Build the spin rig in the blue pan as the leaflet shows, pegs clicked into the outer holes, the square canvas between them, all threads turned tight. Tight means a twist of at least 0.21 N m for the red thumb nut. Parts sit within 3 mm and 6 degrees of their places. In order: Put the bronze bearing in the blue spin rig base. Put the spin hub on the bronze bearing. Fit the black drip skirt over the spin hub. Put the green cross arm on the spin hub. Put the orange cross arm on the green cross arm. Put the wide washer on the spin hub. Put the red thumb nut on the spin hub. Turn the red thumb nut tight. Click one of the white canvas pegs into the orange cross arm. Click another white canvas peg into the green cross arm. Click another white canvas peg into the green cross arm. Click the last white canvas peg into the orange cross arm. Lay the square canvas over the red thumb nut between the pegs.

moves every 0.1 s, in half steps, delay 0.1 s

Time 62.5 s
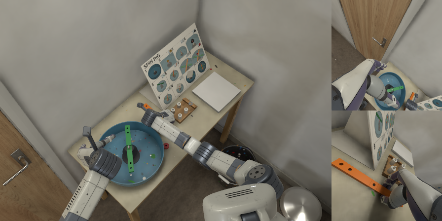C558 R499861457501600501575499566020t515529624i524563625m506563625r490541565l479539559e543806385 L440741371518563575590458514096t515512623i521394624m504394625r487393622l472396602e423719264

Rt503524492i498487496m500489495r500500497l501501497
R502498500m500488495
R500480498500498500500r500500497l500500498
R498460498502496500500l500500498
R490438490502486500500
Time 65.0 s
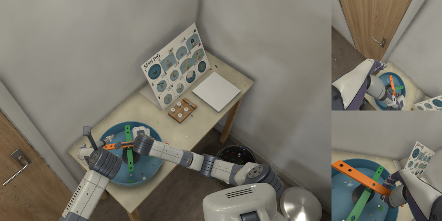C558 R467826412494600501488499599018t515530624i524563626m506563625r490543556l478541551e547815376 L440741371518563575590458514096t515512623i521394624m504394625r487393622l472396602e423719264

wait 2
R500504498
R498508498502502500500
R498512498
R500510498
R500510500
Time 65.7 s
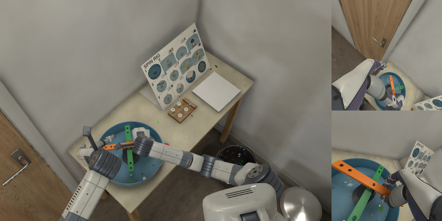C558 R466828411494600501488498599018t515530624i524563626m506563625r490543556l478541551e547815375 L440741371518563575590458514096t515512623i521394624m504394625r487393622l472396602e423719264

R500508502
R500508500
R500508500
R500510500
R500510500
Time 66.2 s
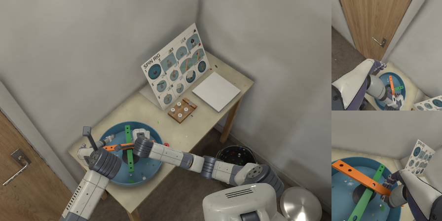C558 R466831411494600502489498599018t515530624i524563626m506563625r490543556l478541551e548816375 L440741371518563575590458514096t515512623i521394624m504394625r487393622l472396602e423719264

R500510500
R500508500
R502508500
hold
hold
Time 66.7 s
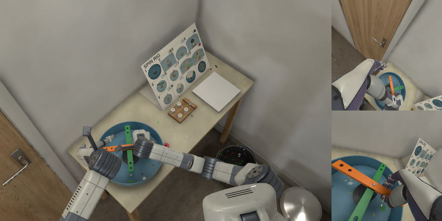C558 R466833411494600502488498599018t515530624i524563626m506563625r490543556l478541551e549817374 L440741371518563575590458514096t515512623i521394624m504394625r487393622l472396602e423719264

hold
R500500500500500498500
R500502500
R500506500
R502508498
